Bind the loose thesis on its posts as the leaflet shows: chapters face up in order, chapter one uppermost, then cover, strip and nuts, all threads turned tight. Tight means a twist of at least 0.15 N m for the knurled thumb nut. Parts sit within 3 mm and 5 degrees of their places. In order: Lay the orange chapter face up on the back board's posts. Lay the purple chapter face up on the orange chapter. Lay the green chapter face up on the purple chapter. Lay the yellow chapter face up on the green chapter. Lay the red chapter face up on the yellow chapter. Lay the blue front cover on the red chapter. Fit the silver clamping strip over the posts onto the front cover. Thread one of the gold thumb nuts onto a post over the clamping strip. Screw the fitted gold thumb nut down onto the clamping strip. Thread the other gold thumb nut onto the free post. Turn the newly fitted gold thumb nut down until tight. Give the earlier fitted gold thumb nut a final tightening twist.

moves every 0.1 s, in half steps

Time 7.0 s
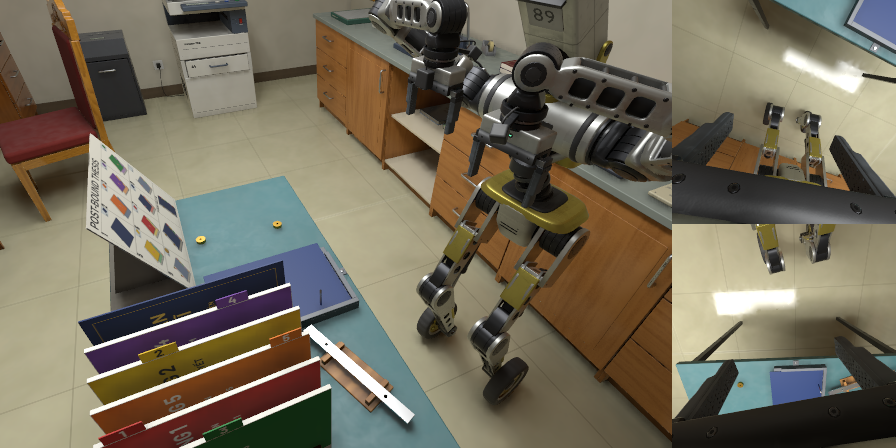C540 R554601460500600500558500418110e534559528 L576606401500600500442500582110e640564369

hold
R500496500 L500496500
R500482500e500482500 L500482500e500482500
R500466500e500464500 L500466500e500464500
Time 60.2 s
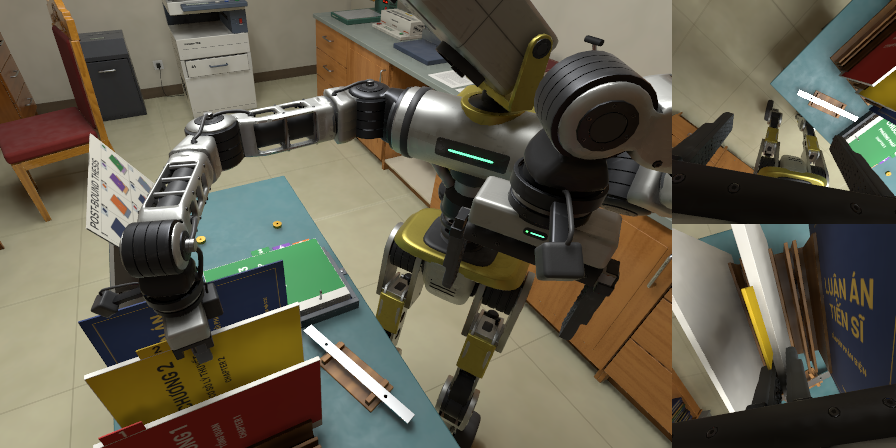C540 R453631331504600502458500591007e449584403 L546585316500600500416500554110e617543311

R500410502498500500500
R501408506495500495500
R493414523483496482500
R485422542472494468500
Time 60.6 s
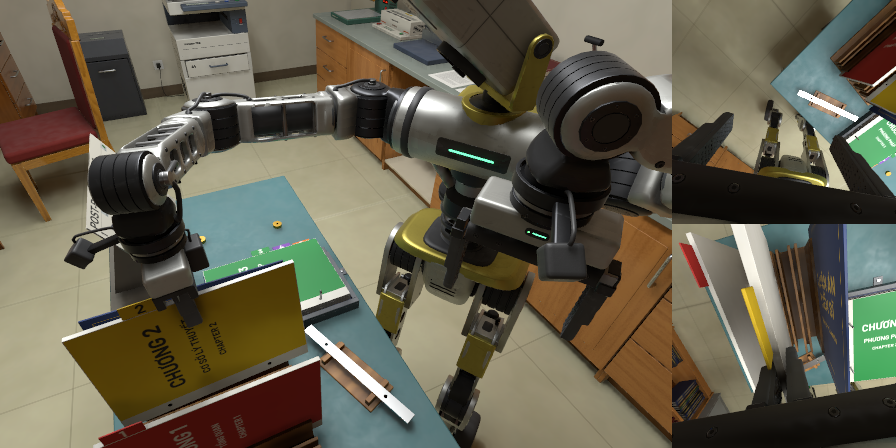C540 R452612335513599493457512589007e448577406 L546585316500600500416500554110e617543311

R481434555463492460500
R480446559459492459500
R480454561459490461500
R479456565457490461500
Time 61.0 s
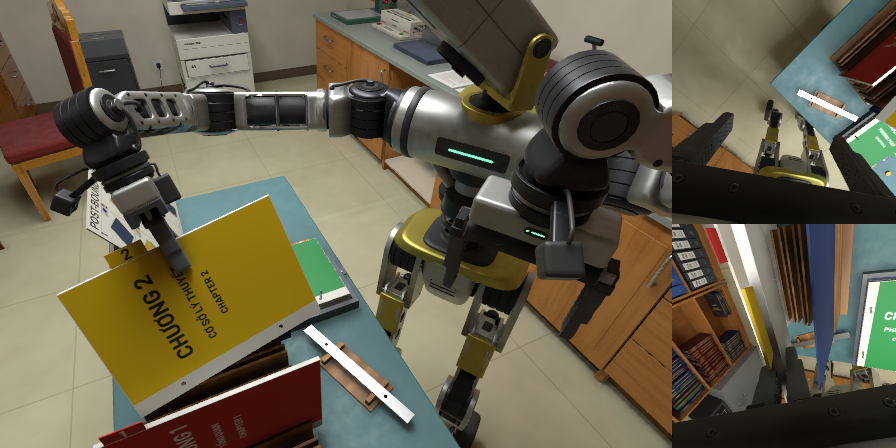C540 R448601348543584467460550577007e443581428 L546585316500600500416500554110e617543311

R476460569454490462500
R473466572452492466500
R472472578449492467500
R471478586447492471500
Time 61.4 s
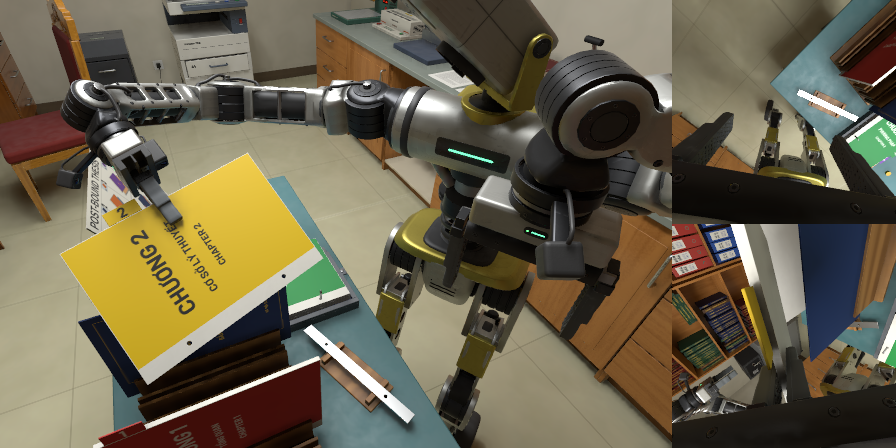C540 R442594364564553444473583549007e444586450 L546585316500600500416500554110e617543311

R467488595444494475500
R467500604441498478500
R472518609442502482500
R480538610445506487500e534470566
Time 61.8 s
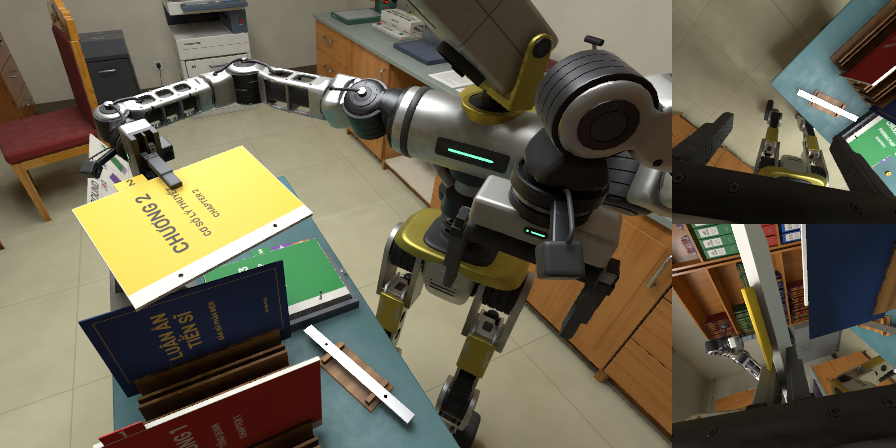C540 R436597387569516430487599509007e452583470 L546585316500600500416500554110e617543311

R492560602455510491500e529474549
R502576594465514493500e522482533
R516590581477514493500e513492519
R529600571487514493500
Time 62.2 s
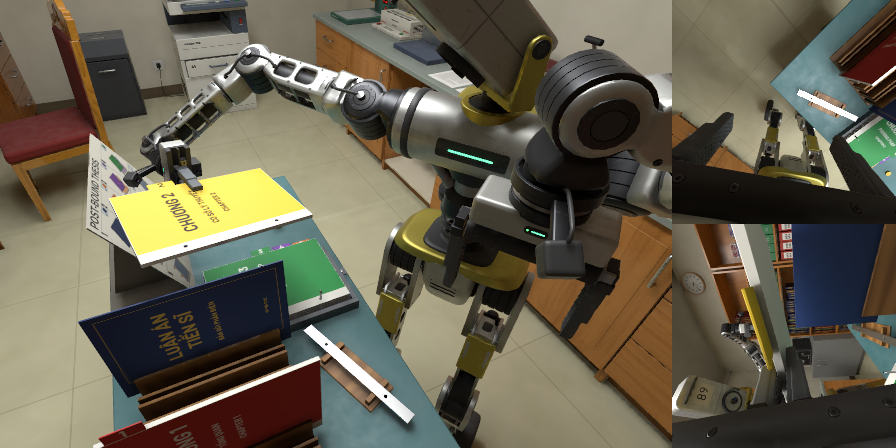C540 R436615406561496421491599488007e457578478 L546585316500600500416500554110e617543311

R539606559493512493500
R545610552500512492500
R551614543505512493500
R554614537509512494500
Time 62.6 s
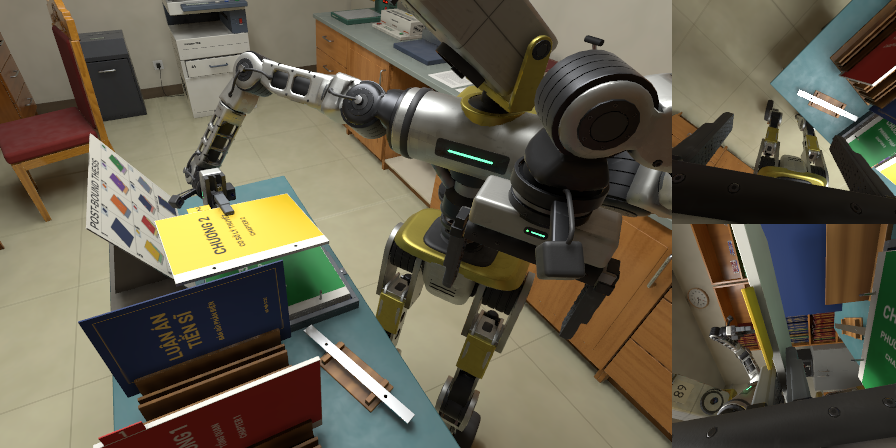C540 R446639417552495415494599490007e456581476 L546585316500600500416500554110e617543311

R557610532513510495500
R556604527517508495500
R549584520515506495500
R538562512513506496500
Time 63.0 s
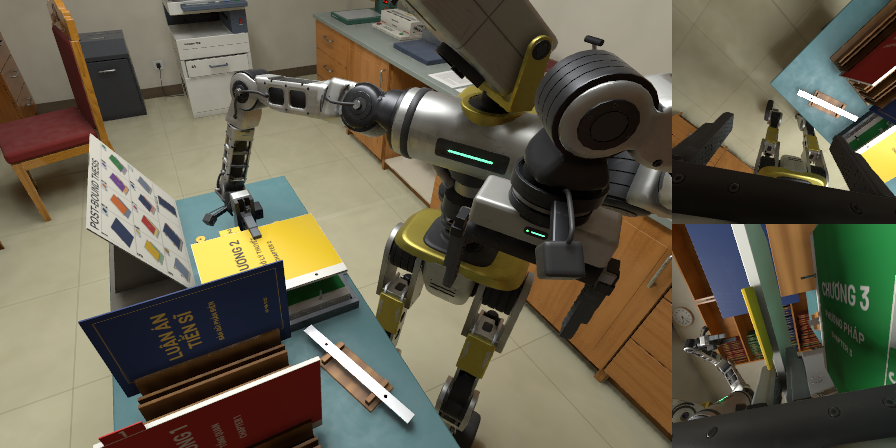C540 R457660422546504411497600503007e454588473 L546585316500600500416500554110e617543311

R522534504
hold
R500498500
R500496500498500498500
hold
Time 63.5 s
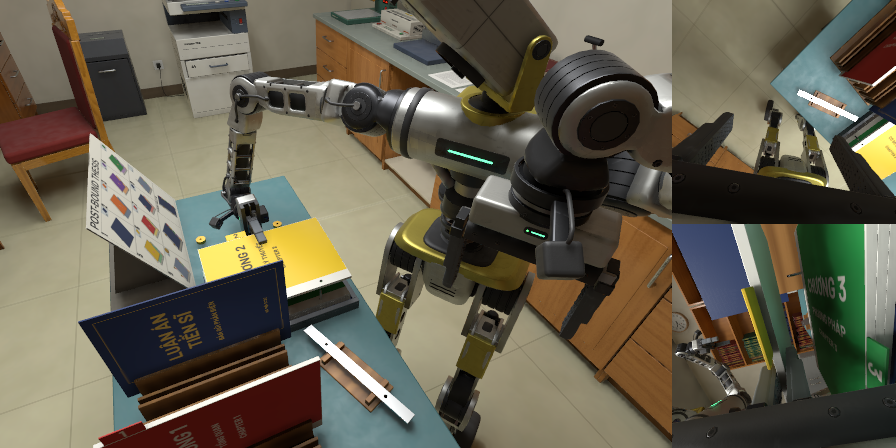C540 R459663423545506411497600505007e454590472 L546585316500600500416500554110e617543311

R500498500
R500504500496500499500
R500510498
R498514498496500497500
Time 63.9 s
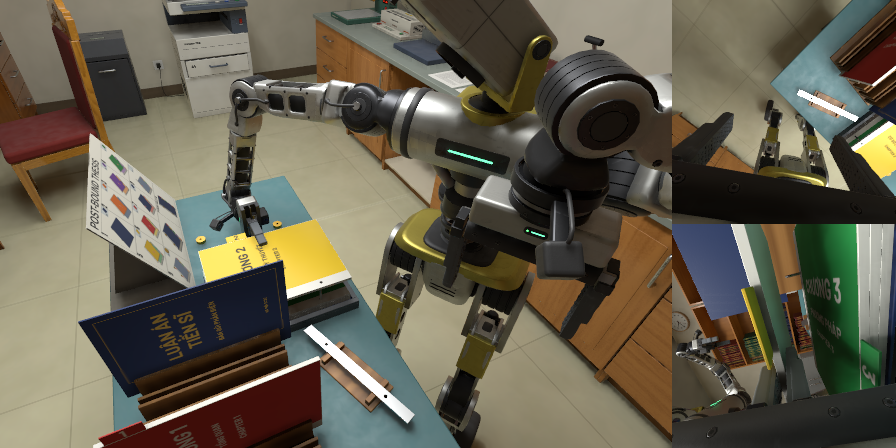C540 R458664422545505411498600504007e453591471 L546585316500600500416500554110e616543311

R498514500
R500512500
R500510500
R500506498
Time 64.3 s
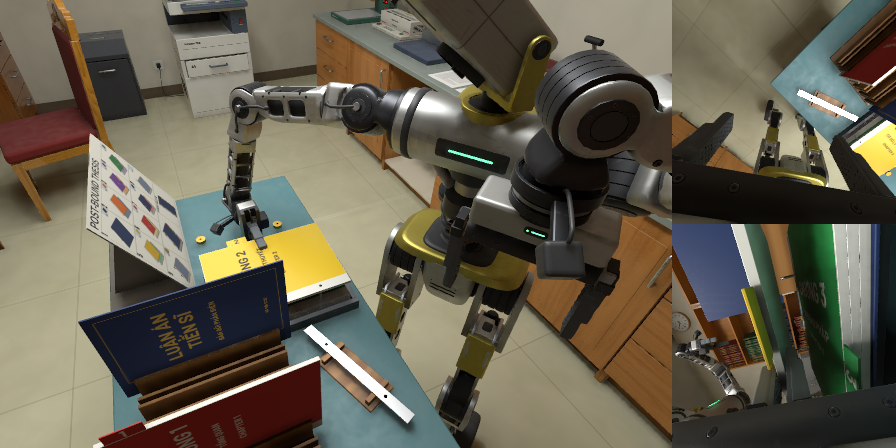C540 R458667422545504411498600504007e453595470 L546585316500600500416500554110e616543311

R500502498
R500500500
hold
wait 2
R500500500
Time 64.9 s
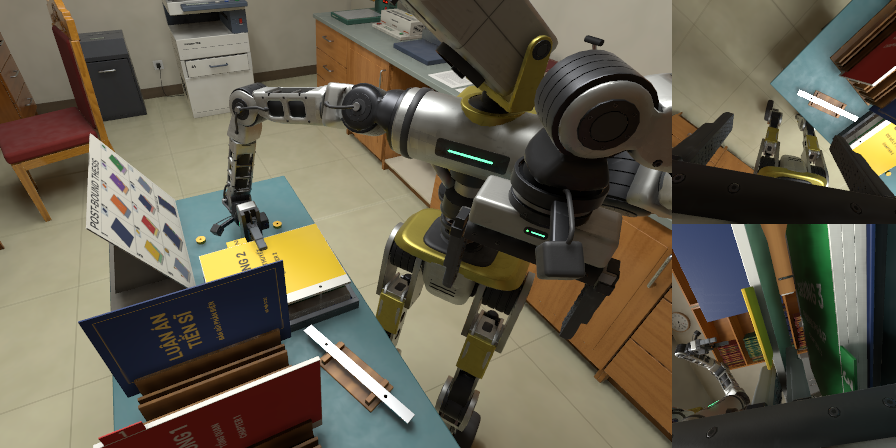C540 R458668422545504411498600504007e453596470 L546585316500600500416500554110e616543311

R500502498
R502502498500500500500
R502502500
R500500500502500500500
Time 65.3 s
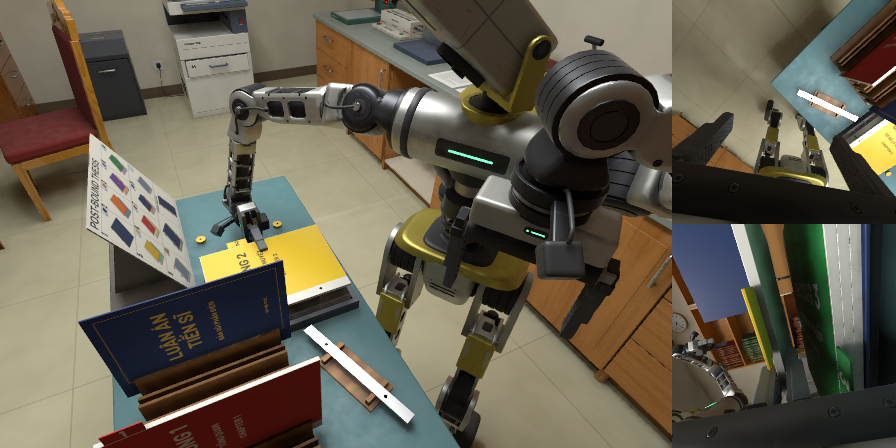C540 R458669422545506411498600505007e453596469 L546585316500600500416500554110e616543311

R500502498
R500500498500500500500
R500502500502500500500
R500502500
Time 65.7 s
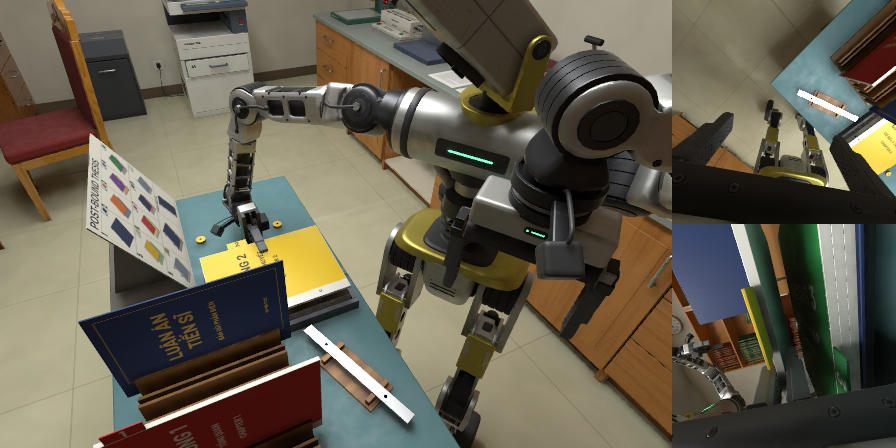C540 R458669422545509411497600508007e453595470 L546585316500600500416500554110e616543311

R500502500502498502500
R500504498504498503500
R500504498504500501500
R502504498504500501500
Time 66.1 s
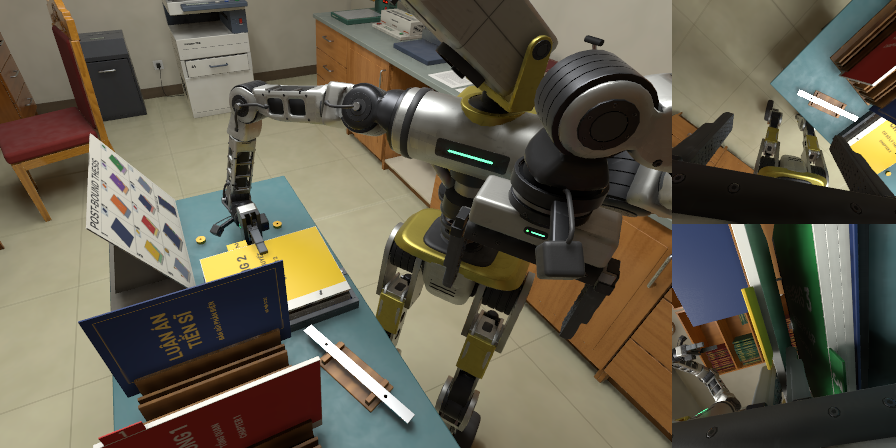C540 R458671422545513412495599512007e453594470 L546585316500600500416500554110e616543311

R502504498
R500502498500500500500
hold
hold
R502496500
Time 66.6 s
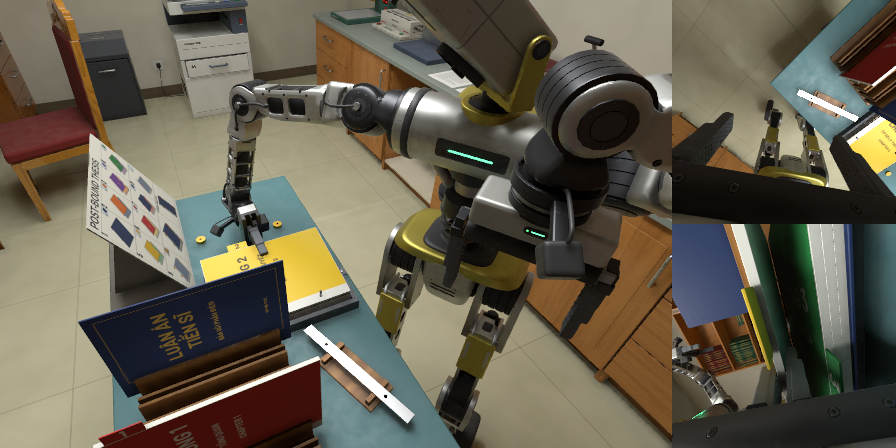C540 R458671422545514412494599513007e453594470 L546585316500600500416500554110e616543311

hold
R500498500500500500523
hold
R500500500
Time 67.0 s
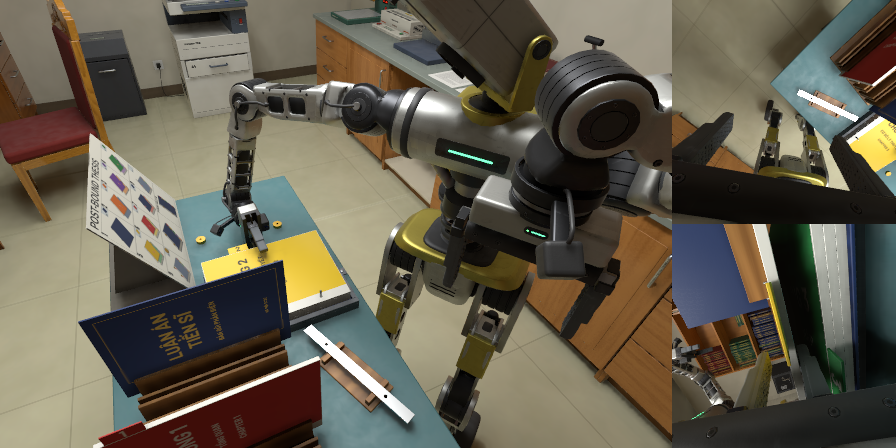C540 R458671422545515412494599514030e453593471 L546585316500600500416500554110e617543311

hold
R500500502502500500500
R493500515515500507500
R483500533528500514500
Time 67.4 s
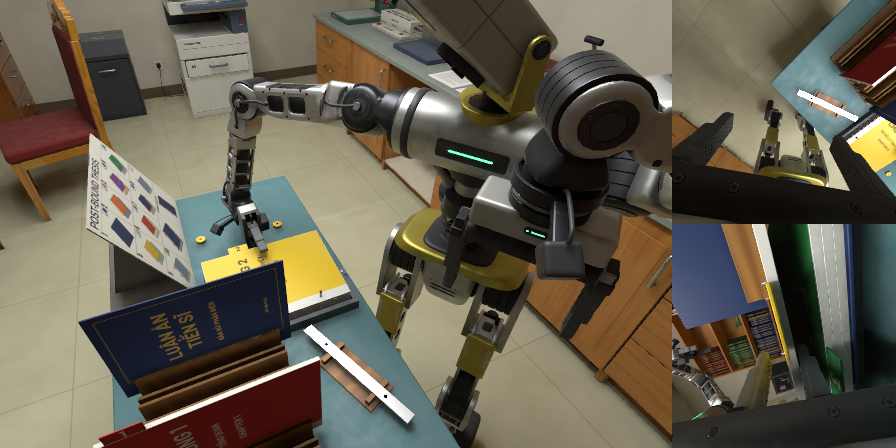C540 R458671423544519412492598518030e453591472 L546585316500600500416500554110e617543311

R473500554533500517500
R467496563534498515500
R465482552527496509500
R468464526518494504500
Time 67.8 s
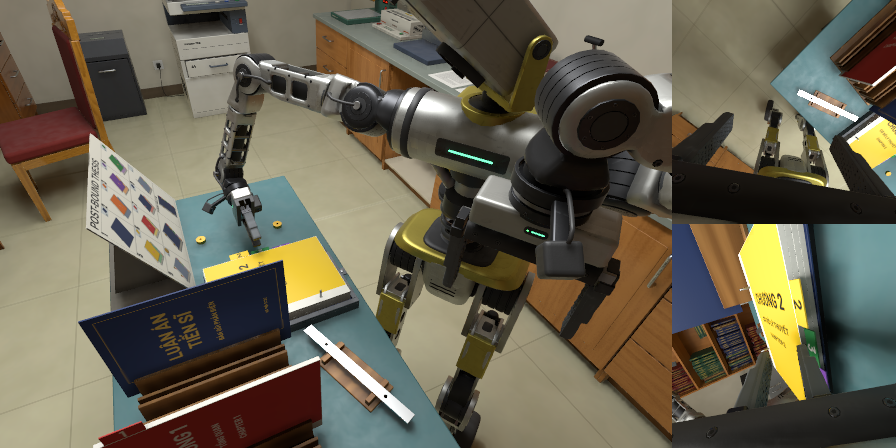C540 R451670434542543420482590539030e456579477 L546585316500600500416500554110e616543311

R471436482507488493500
R475412442499484485500
R477402422497482483500
R478402414497482483500
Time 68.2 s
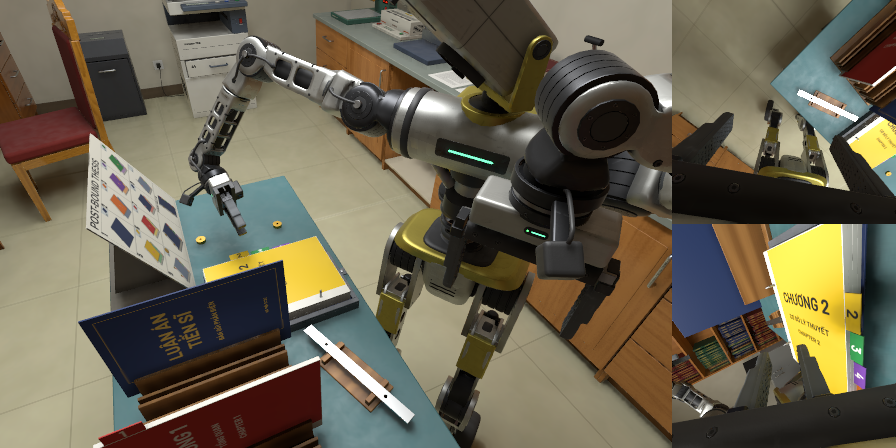C540 R446653425554541426485591539030e459573479 L546585316500600500416500554110e616543311

R480406408499484485500
R482408405499484485500
R485410401501484486500
R485414399502486488500
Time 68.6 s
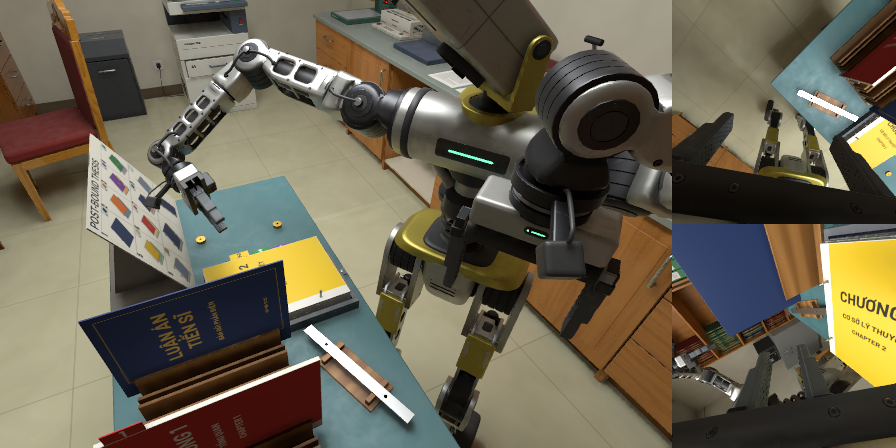C540 R442632405567535434489592538030e456576476 L546585316500600500416500554110e616543311

R488420398504488491500
R493424394505488493500
R497428391509490498500
R500432388512490500500e465542411
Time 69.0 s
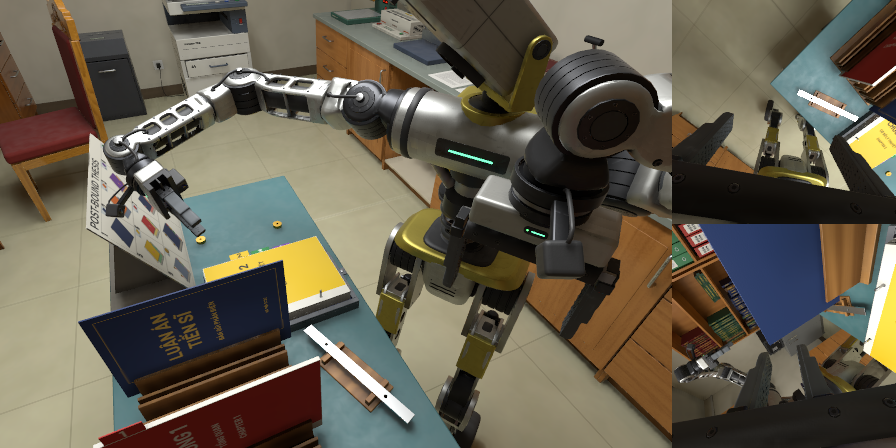C540 R440616382574535442490591541030e450588465 L546585316500600500416500554110e616543311

R505440385516492503500
R509448382519492508500
R516460381525494515500
R522470378530498522500
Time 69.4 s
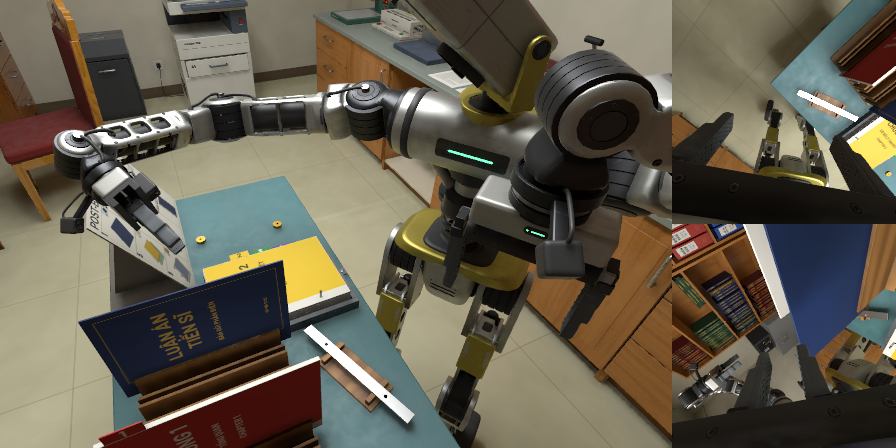C540 R442604357575547454481582553030e443592439 L546585316500600500416500554110e616543311

R530486380535500531500
R537500387539502538500
R538514402540506543500
R537524416538508546500
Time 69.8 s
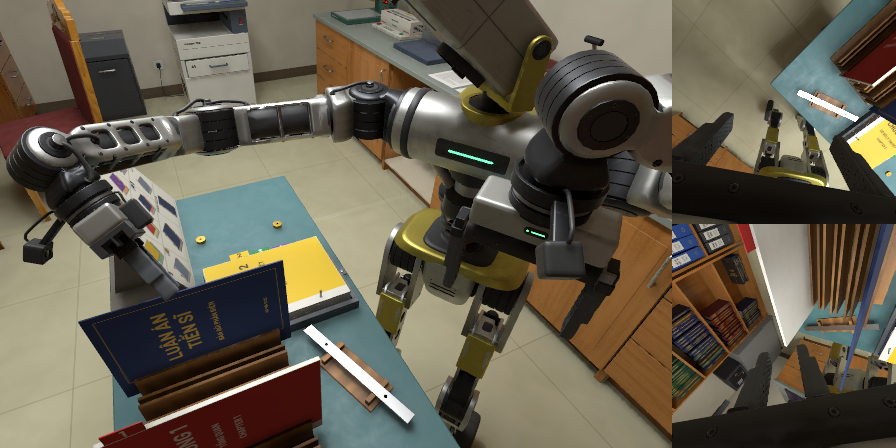C540 R449603333558576471463557574030e446583412 L546585316500600500416500554110e616543311

R537534428535510548500
R537540438533510547500
R535542448531512547500
R533538456527512546500
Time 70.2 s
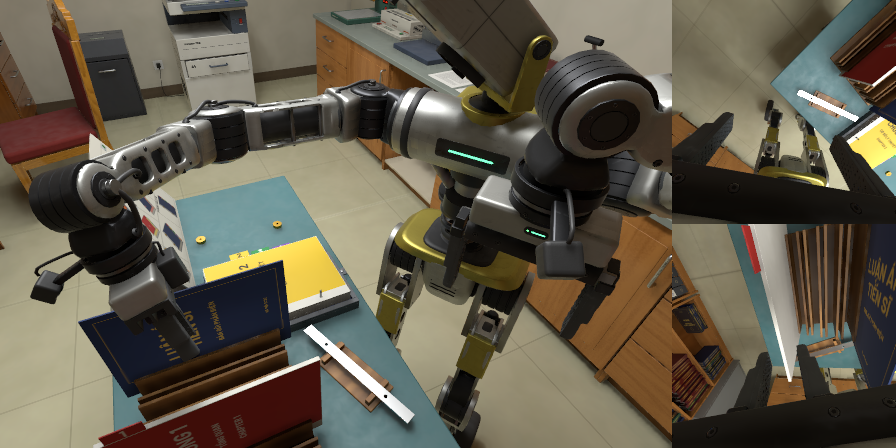C540 R457611319526596490456521587030e455576393 L546585316500600500416500554110e616543311

R527532467521510539500
R521526478515506529500
R510514490509504516500
hold
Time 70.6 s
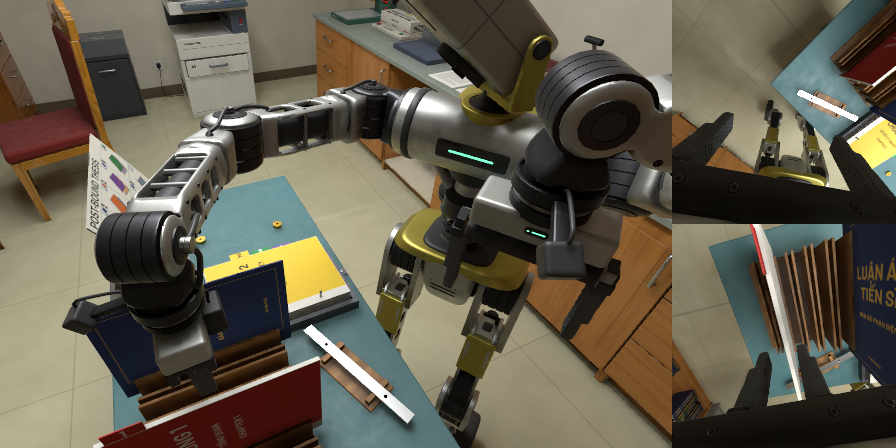C540 R462616313504600501458500591030e463574384 L546585316500600500416500554110e616543311

hold
hold
hold
R500534500500498500500
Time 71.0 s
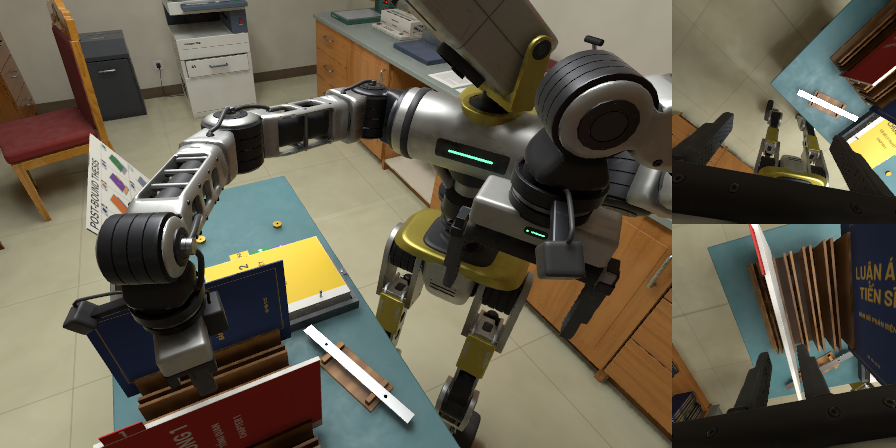C540 R462616313504600501458500591030e463574384 L546585316500600500416500554110e616543311

R500568500
R500586500
R500586498
R500578500
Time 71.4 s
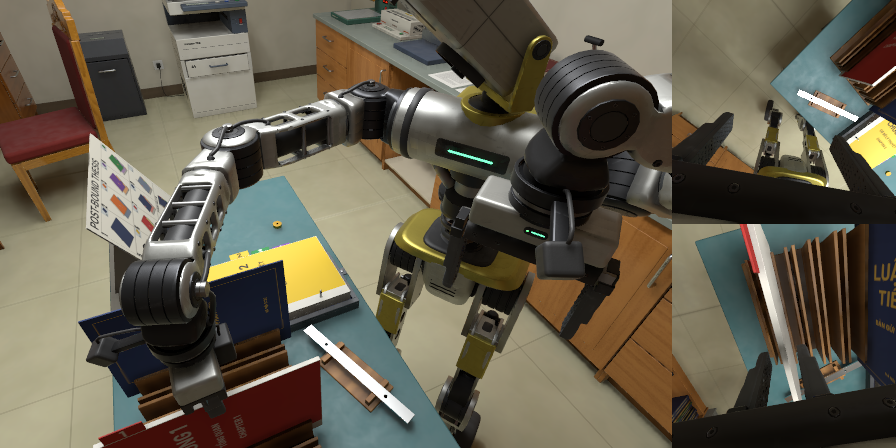C540 R462633313504600502458500591030e461582384 L546585316500600500416500554110e617543311

R500564500
R500536500
hold
hold
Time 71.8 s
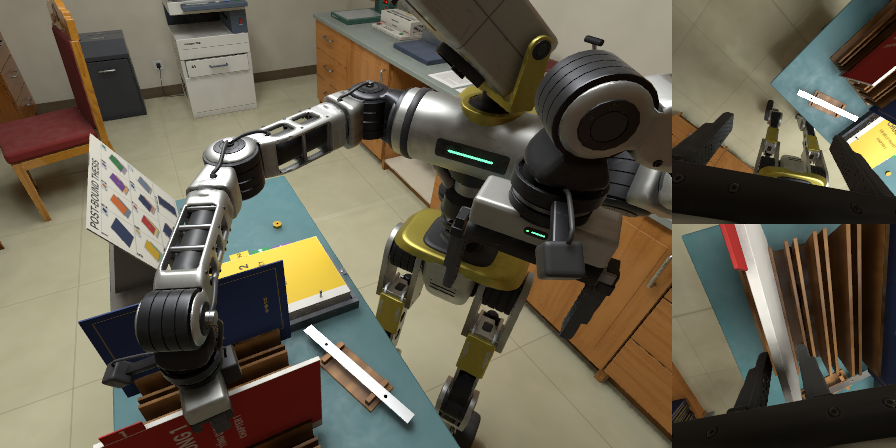C540 R462641313503600502458500591030e461586385 L546585316500600500416500554110e617543311

hold
hold
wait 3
R498498500500500500470
hold
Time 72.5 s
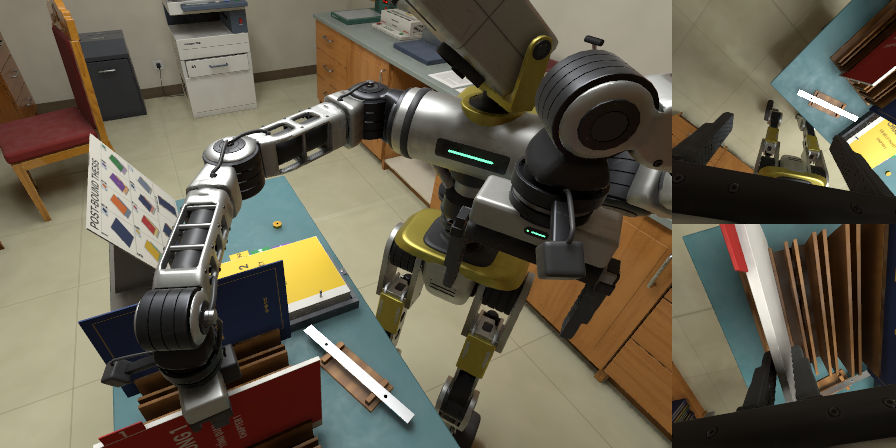C540 R461641313503600502458500591006e461586385 L546585316500600500416500554110e616543311

R500500500
hold
R502482500
R502448500
R500418502
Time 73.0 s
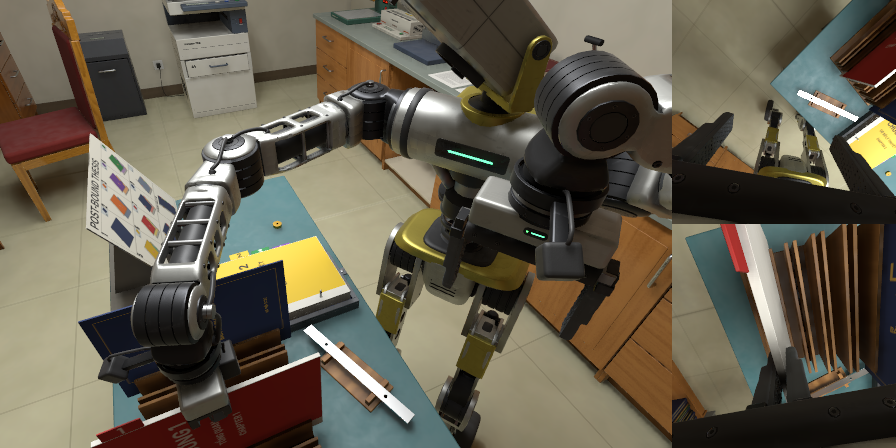C540 R461637313503600502458500591007e461584385 L546585316500600500416500554110e616543311

R499404504498498498500
R492410521491494486500
R480420547478490469500
R469432571469486459500
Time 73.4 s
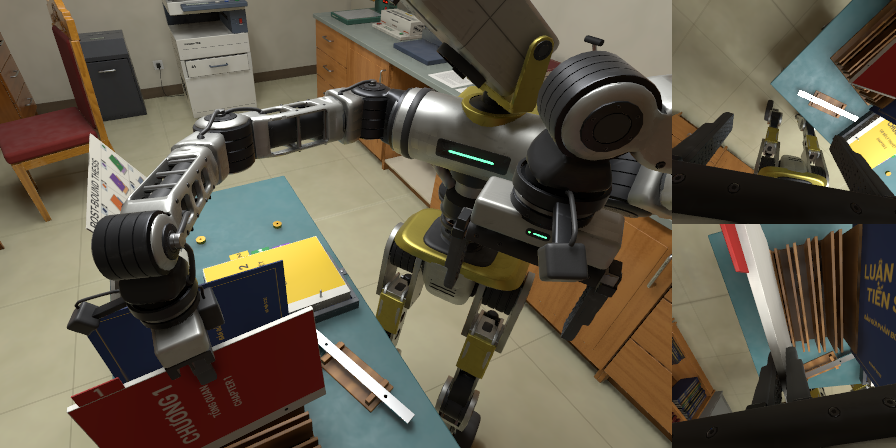C540 R460618318515599494455512588007e455577392 L546585316500600500416500554110e617543311

R467442581464482456500
R471452584460482455500
R469456586458484455500
R466460589455486458500
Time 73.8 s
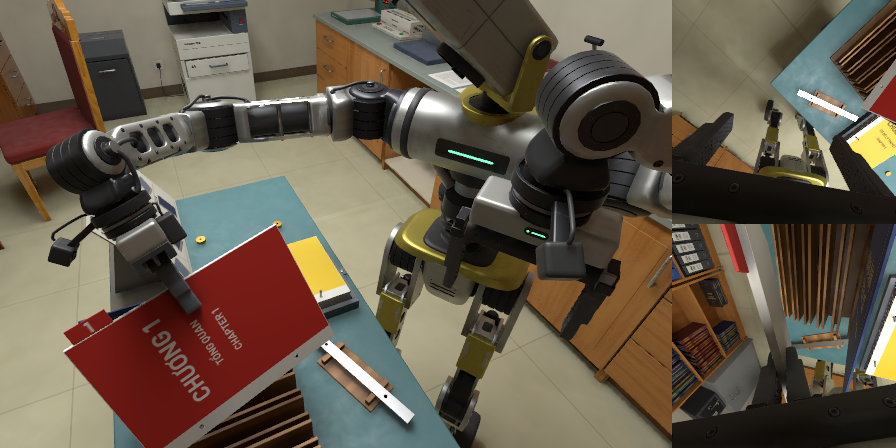C540 R453607336548583471455551573007e444583418 L546585316500600500416500554110e617543311

R465462593451490460500
R464464597451492462500
R462466600448494465500
R462474607445498469500
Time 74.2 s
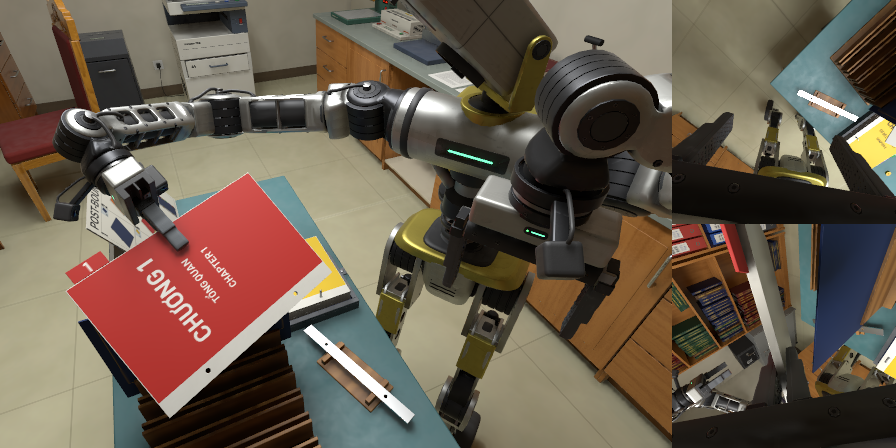C540 R445599357570551450470584544007e444590444 L546585316500600500416500554110e617543311

R461482615445502471500
R464494621446506473500
R469512622447510477500
R478532618455514483500
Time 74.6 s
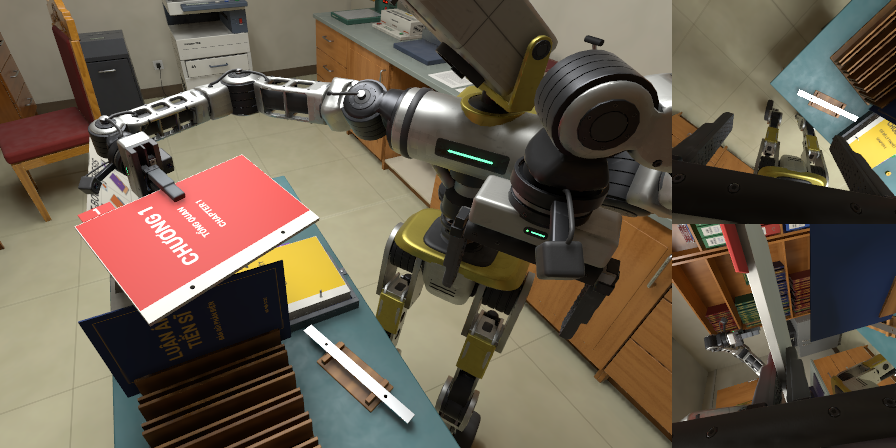C540 R438599382574513433489599506007e451586467 L546585316500600500416500554110e617543311

R490552612462518488500
R502572602471518492500
R514590593479518494500e513486519
R525602580489518494500e506502509
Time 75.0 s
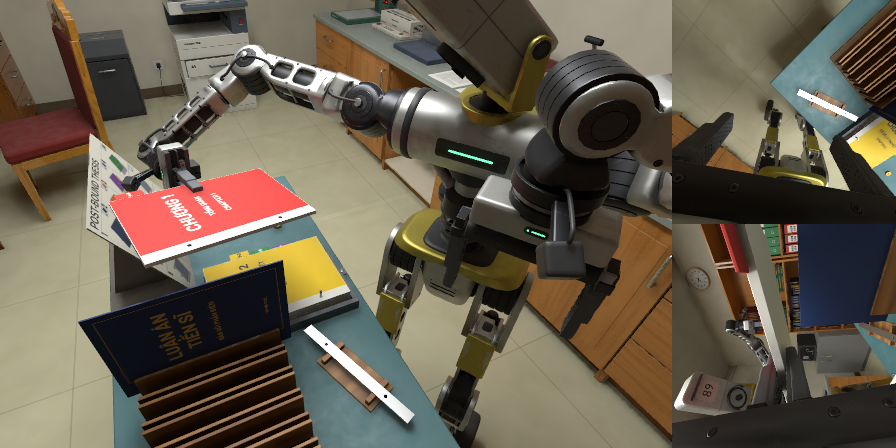C540 R437613405563492423494599484007e455578475 L546585316500600500416500554110e617543311

R535608568497518495500
R544614558503514496500
R550616547509512496500
R556618538515512495500
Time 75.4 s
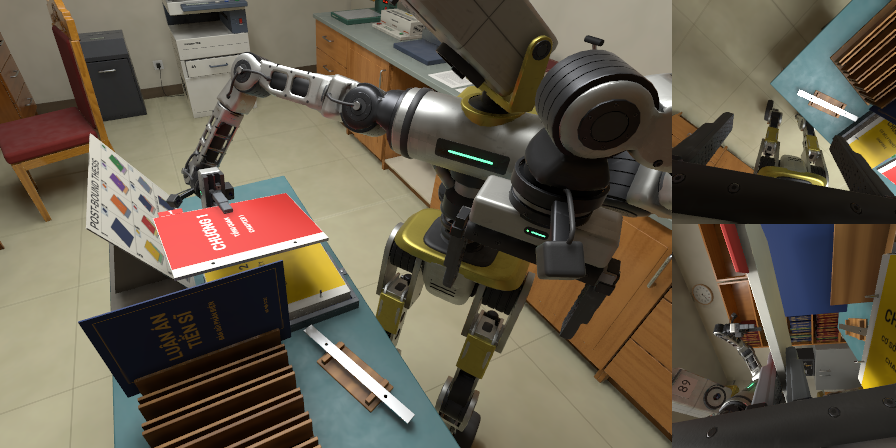C540 R445638417552492415494599487007e455582475 L546585316500600500416500554110e617543311

R559614530520512494500
R557598522520508494500
R546578513517506495500
R531550508511504496500
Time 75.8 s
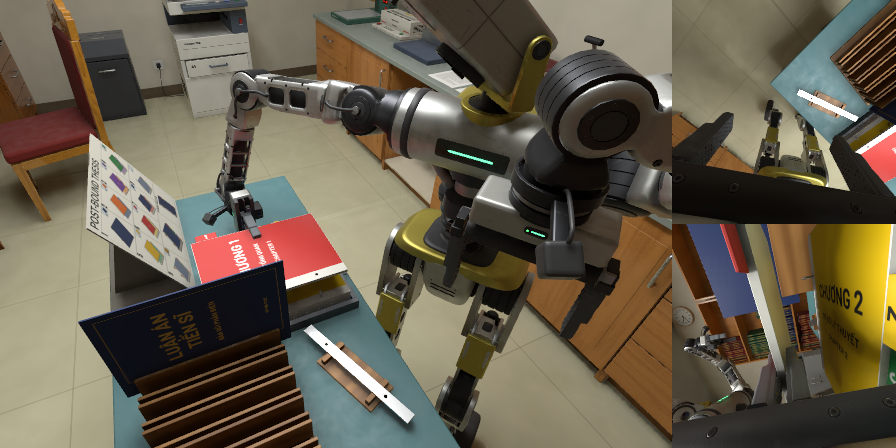C540 R457660422545504411496600502007e454589473 L546585316500600500416500554110e617543311

R516520503
R504502501
hold
hold
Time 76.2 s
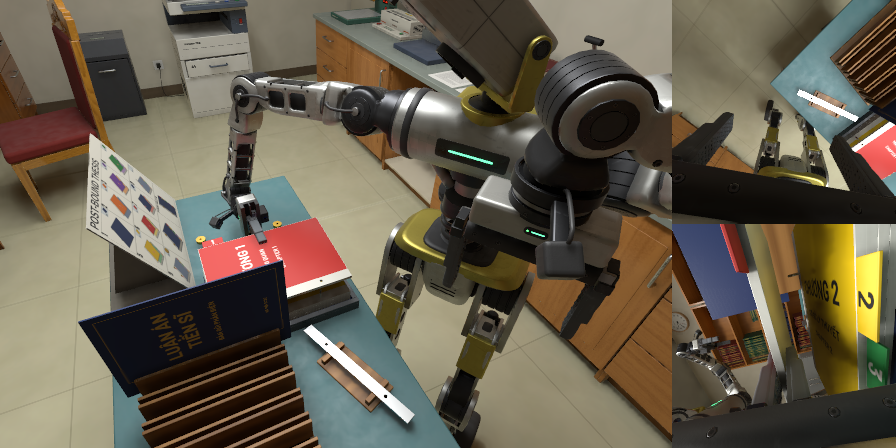C540 R458662423545506411497600505007e454590473 L546585316500600500416500554110e616543311

R498502500
R498508500
R498512500500500498500
R498514500
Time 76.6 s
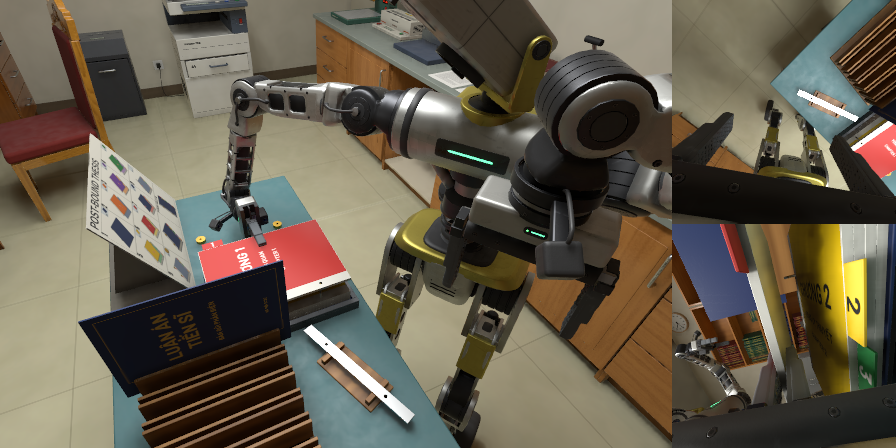C540 R458665423545506411498600506007e454592472 L546585316500600500416500554110e616543311

R500512500
R500508500498500500500
R500504500
hold
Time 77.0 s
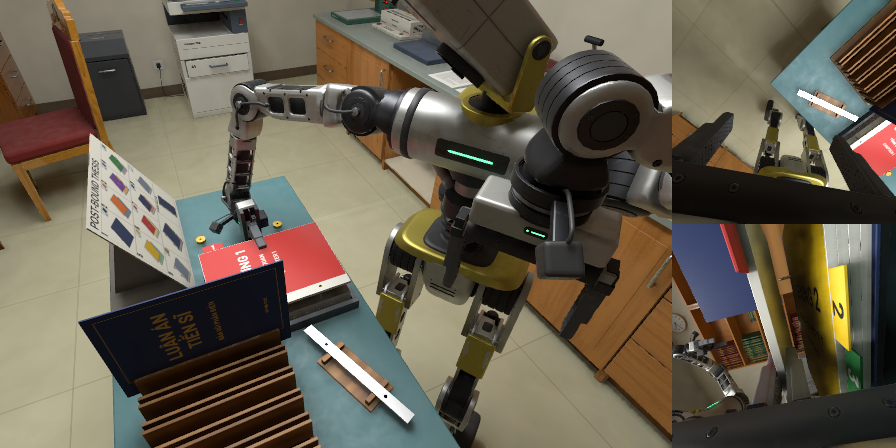C540 R458667423545506411498600506007e454594471 L546585316500600500416500554110e616543311

hold
hold
R500500498500500500500
R500502498
R502502498500500500500
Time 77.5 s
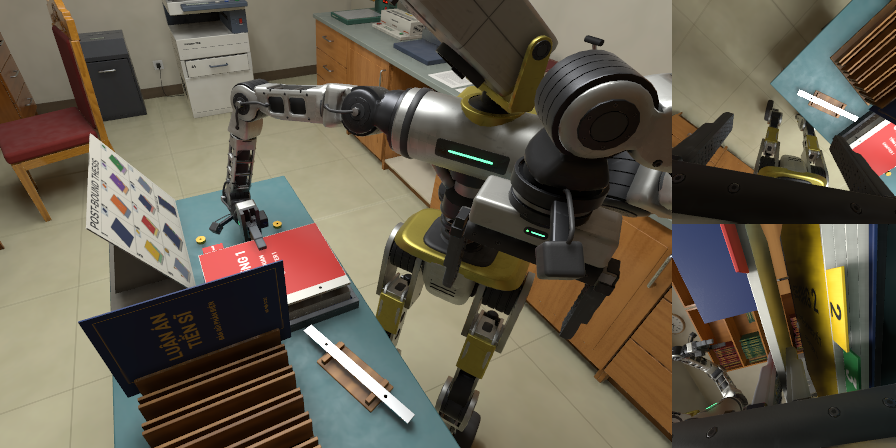C540 R458667422545507411497600507007e454594471 L546585316500600500416500554110e616543311

R502500498500500500500
R500500500502500500500
R500502500
R500502500500500502500
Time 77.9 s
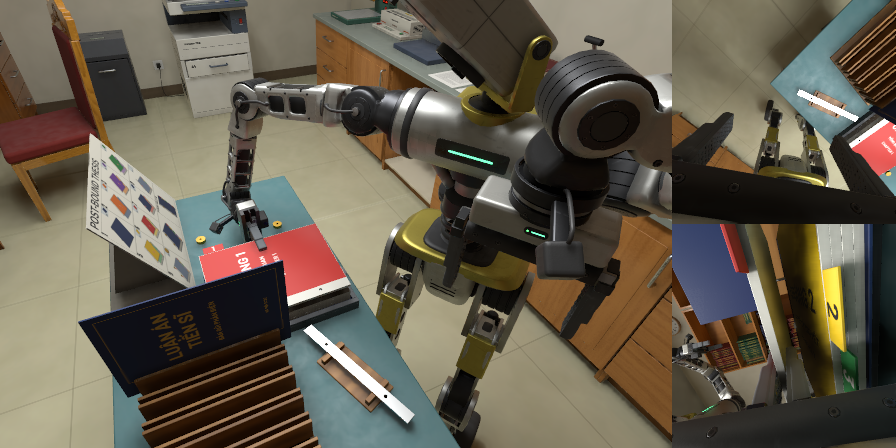C540 R458668422545510411496600509007e454593472 L546585316500600500416500554110e616543311

R502502498500500502500
R502500498502500500500
R500502500502500500500
R500504500502500500500
